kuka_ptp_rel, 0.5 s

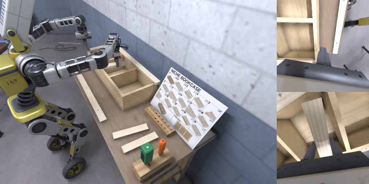R joints 92 20 -89 61 91 -92 65, 567 -128 179, 0 0 -100, -41 -91 0, 44. L joints 97 34 -82 90 96 -102 -57, 477 147 253, 0 0 -100, -91 41 0, 0. Torso joints 355. Base. Camera -33 -996 810, 52 54 -66, 72 -69 1

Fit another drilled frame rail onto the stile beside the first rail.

R: PTP_REL {A1 0.02, A2 -0.21, A3 0.04, A4 -0.19, A5 0.01, A6 -0.04, A7 0.02}
R: GRIP(33.5)
L: PTP_REL {A1 0.00, A2 0.16, A3 0.04, A4 0.22, A5 0.02, A6 -0.05, A7 0.07}
SET_base({forward 0.0, left 0.0, turn_left 8.83})
